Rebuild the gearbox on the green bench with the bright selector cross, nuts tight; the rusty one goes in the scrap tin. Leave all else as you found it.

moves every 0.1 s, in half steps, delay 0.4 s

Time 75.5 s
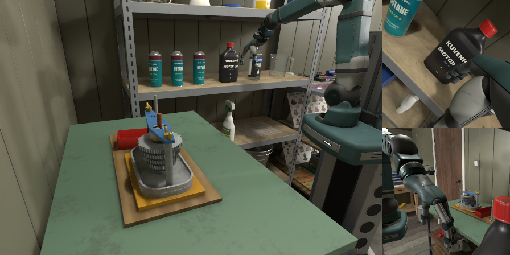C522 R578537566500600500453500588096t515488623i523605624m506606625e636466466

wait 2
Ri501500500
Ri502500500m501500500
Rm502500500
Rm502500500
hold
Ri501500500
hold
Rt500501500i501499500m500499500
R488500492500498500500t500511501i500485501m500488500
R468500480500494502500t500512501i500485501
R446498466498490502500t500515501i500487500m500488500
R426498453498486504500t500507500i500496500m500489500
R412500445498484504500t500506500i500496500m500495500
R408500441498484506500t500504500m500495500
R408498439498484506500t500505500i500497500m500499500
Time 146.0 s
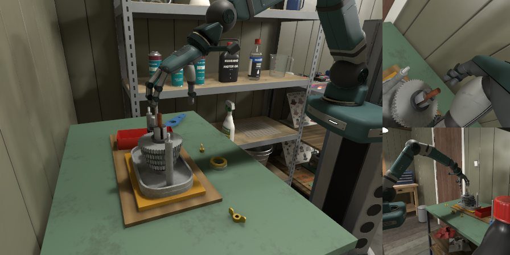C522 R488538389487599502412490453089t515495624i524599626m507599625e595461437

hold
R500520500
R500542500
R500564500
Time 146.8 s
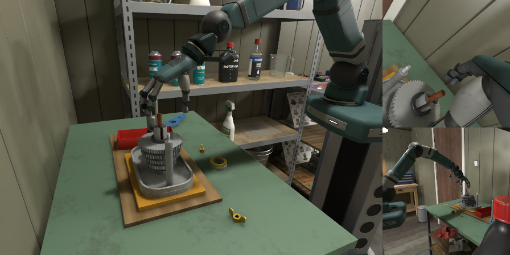C522 R485545387486599502413489452089t515495624i524599626m507599625e592464436

R500526500
R500514500
hold
hold
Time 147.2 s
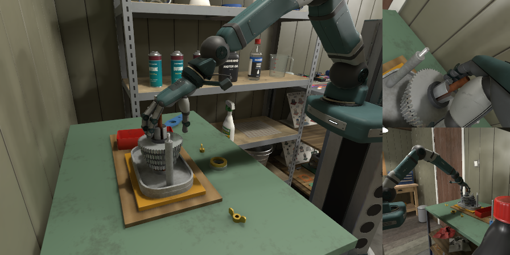C522 R485559387486599502413489452089t515495624i524599626m507599625e588468434

R500504500t500508501i500495500m500494500
Rt500513501i500489500m500488500
Rt500512500i500489500m500488500
R502506502t500499500i500493500m500494500
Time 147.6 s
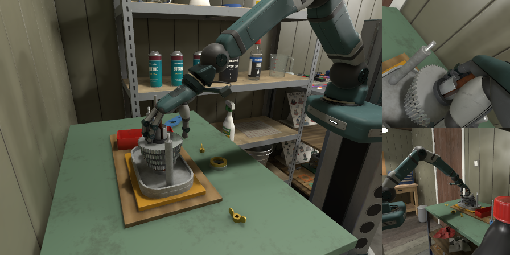C522 R485562387485599502413488452089t515495624i524599626m507599625e586470434

Rt500512501i499495501m500495500
Rt501528499i499489501m500488499
Rt502540495i498483501m499482498
Rt502537495i499481501
Rt503537495i499479501m500479498
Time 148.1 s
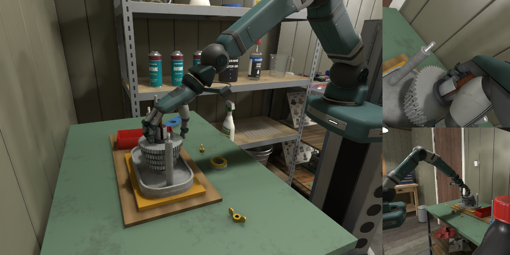C522 R485562387485599501413487452078t515501624i524594625m507594625e586470433

hold
hold
Rt502537494i498479500
hold
hold
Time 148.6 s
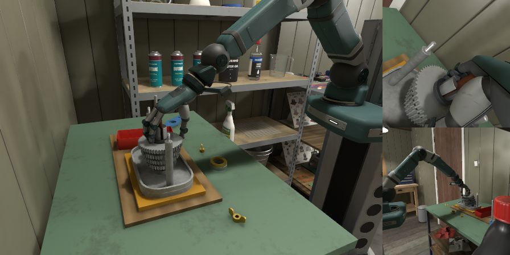C522 R485562387485599501413487452075t515505625i524595626m506594625e587469433

R500496502
R498482502
R498454502
R500424502
R502402502
R504400502
R516408508
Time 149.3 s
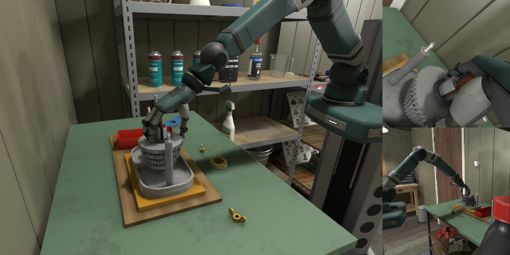C522 R485561387486599502413489452075t515504625i524594625m506594625e587469434

R536428518
R560464530500500502500
R580496539
R592516545500502500500
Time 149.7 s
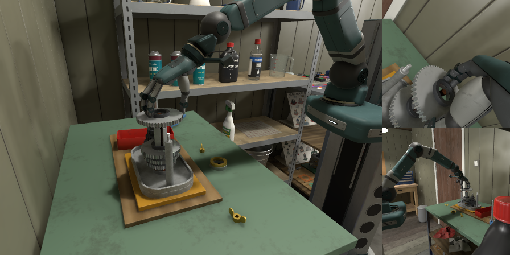C522 R486542388486599502413489452075t515504625i524594625m506593625e592464436

R596522547
R594532545500502500500
R590542543
R580558539500502500500
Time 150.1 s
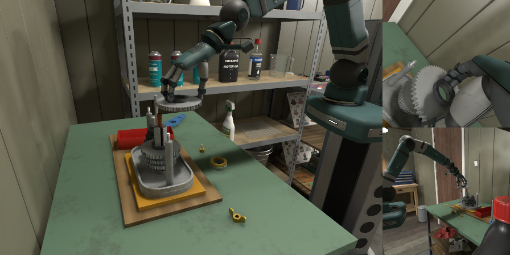C522 R499538395485599502413488452075t515504625i524593625m506593625e604456441

R566574533
R544586522
R524596512
R510598504
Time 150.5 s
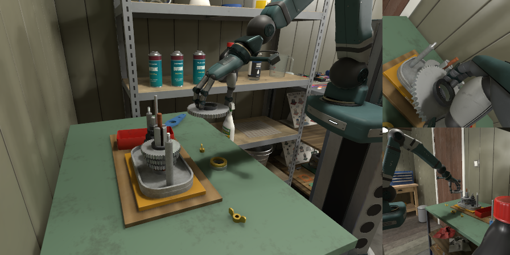C522 R519547404485599502412488453075t515504625i524593625m506593625e618449447

R502594502
R502574500
R502548500
R502522500
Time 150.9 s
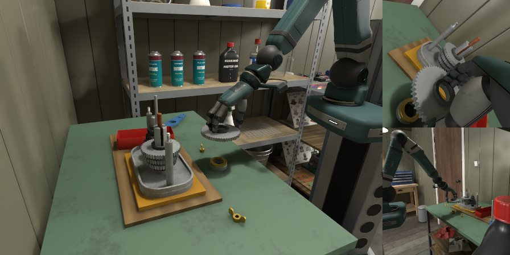C522 R527567409485599503412488454075t515504625i524593625m506593626e614450446

R500508500
hold
hold
hold
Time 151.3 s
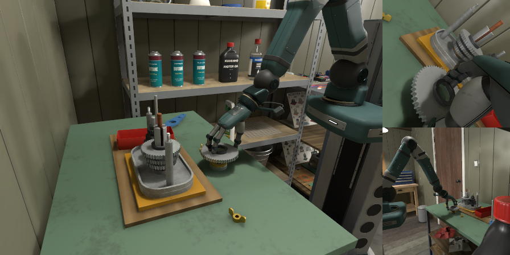C522 R528582409486599503412489454075t515504625i524593625m506593626e601457441

hold
hold
R502506500
R502516500498500502500
R502518500
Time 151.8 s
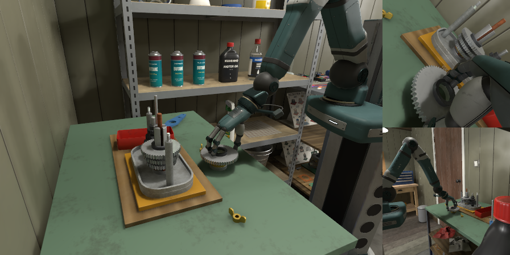C522 R527583409486599503412489454075t515504625i524593625m506593626e600458440

R502514500
hold
hold
R500494500
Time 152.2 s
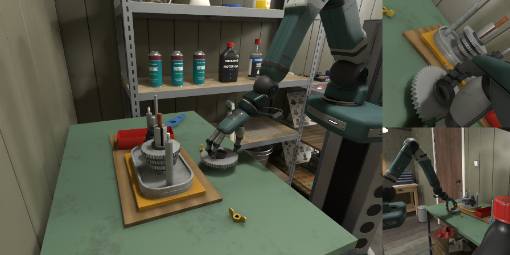C522 R527586408485599502412488454075t515504625i524593625m506593626e598459440

hold
R500500500500500500500t501529498i498485501m500486499
Rt500510501i499495501m500495500
R502500502t500499500i500501500m500501500
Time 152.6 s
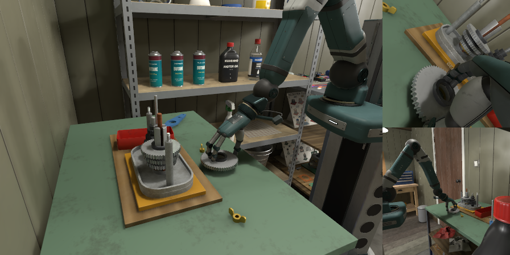C522 R528588408485599502412488454075t515504625i524593625m506593626e596460439

Rt500497500i500503500m500503500
R502494502t500496500i500505500m500505500
R500476500t500494500i500506500m500506500
R500456500i500502500m500503500
R500438500t500498500i500499500m501500500
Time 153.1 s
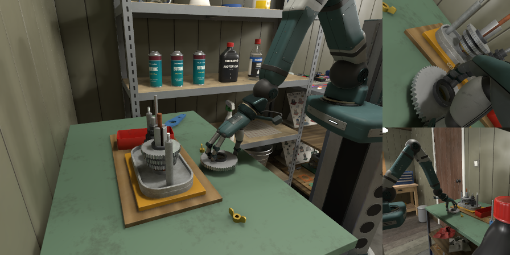C522 R527588408485599502412488454077t515502625i524594626m506594626e596461439

R500426500m500498500
R498420500
R494420496502498500500
R482416490504496498500
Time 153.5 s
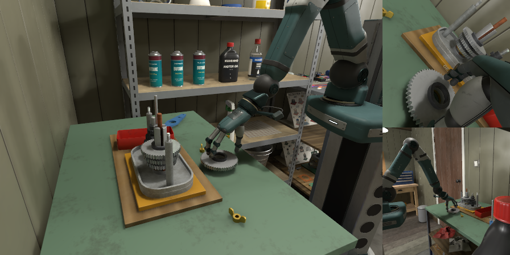C522 R527583408485599502412488454089t515495625i524600626m506600626e600458440

R470416484506492498500
R454422474510488498500
R442430466512486498500
R436446463514484498500
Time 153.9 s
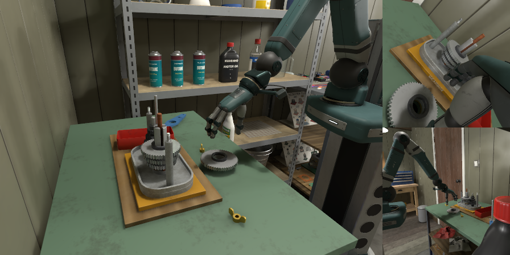C522 R527566408485599503412488453087t515495625i524598626m506598626e612451445

R434458463514482498500
R436468463514484498500
R436474463514484498500
R434476461512484498500
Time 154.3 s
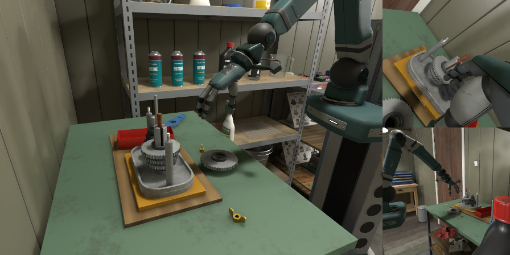C522 R518549403486599508416493446087t515495625i524598626m506598626e615450446

R434476461512484498500
R436476463512482498500
R438476463512482500500
R444480468510486500500
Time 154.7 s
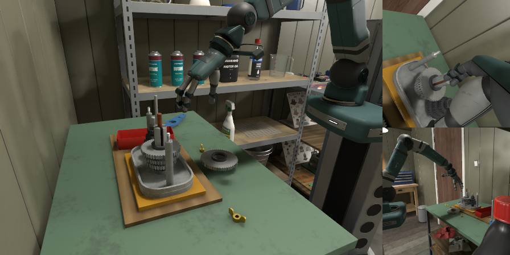C522 R504541395487598518424501435087t515495625i524598626m506598626e605455441

R452486474508488500500
R460498478508490500500
R468514482506492500500
R480528490504494500500
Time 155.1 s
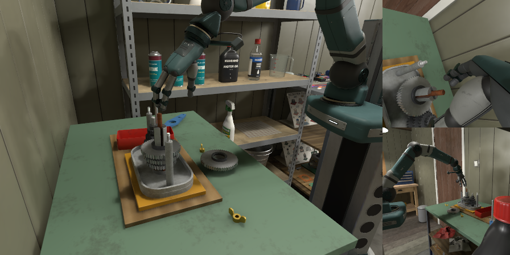C522 R490536387486596525433509426087t515495625i524598626m506598626e593464434

R492534496
R500524500
R502512500
R500502500
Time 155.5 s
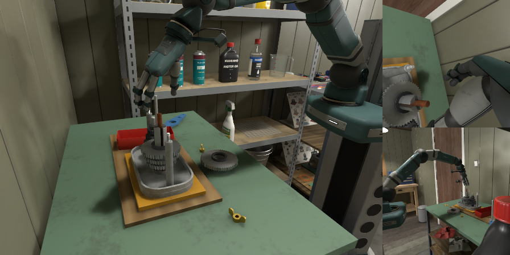C522 R481536382484594530439514422087t515495625i524598626m506598626e583474429

hold
hold
R500524500m500501500
R500550500t500505501i500498500m500498500
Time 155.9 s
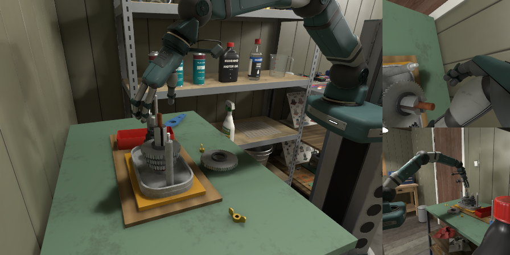C522 R480541382484594530440515421087t515495625i524598626m506598626e582476429

R500574502t500502500m500499500
R500586502t500507501i500497501m500496500
R500580500t500499499i500500499m500499500
R498566500t500504500i500497500m500497499
R500548500t500496499i500503499m500501499
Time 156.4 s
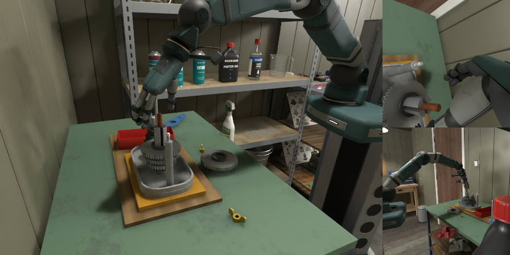C522 R480546382484594530440515421087t515496625i524597626m506598626e581477428

R500532500t500497499i500502500m500501500
R500514500
hold
hold
